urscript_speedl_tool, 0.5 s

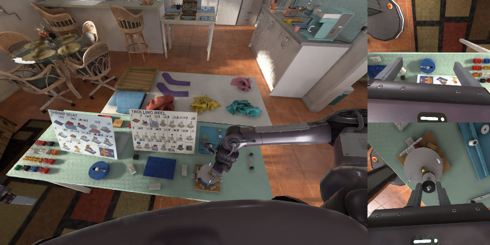R 172 686 218, 0 100 1, 58 0 81, 28. L -559 496 68, 0 100 0, -98 0 20, 110. Base. Camera 852, 0 79 61, 100 0 0

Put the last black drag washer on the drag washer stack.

speedl(in_tool([-0.001, 0.000, 0.011, 0.00, 0.00, 0.00]), a=5) # right
rq_move(199) # right
speedl(in_tool([0.000, 0.000, 0.000, 0.00, 0.00, 0.00]), a=5) # left
rq_move(0) # left
set_base([0.000, 0.000, 0.000])
